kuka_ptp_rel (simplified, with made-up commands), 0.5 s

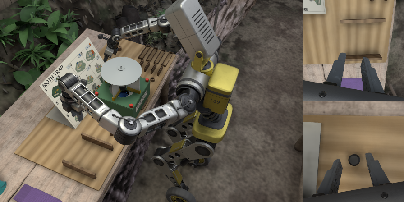R joints 91 19 -115 51 -80 49 17, 670 -166 65, 39 10 -91, 27 -96 0, 43. L joints 123 63 -108 80 -78 104 -89, 456 420 284, 0 0 -100, -97 25 0, 29. Torso joints 348. Base. Camera -113 1003 1289, 24 -60 -76, -92 -40 3

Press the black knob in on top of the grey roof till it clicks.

R: PTP_REL {A1 -4.26, A2 -1.63, A3 -0.03, A4 -3.52, A5 -0.59, A6 -2.89, A7 -1.11}
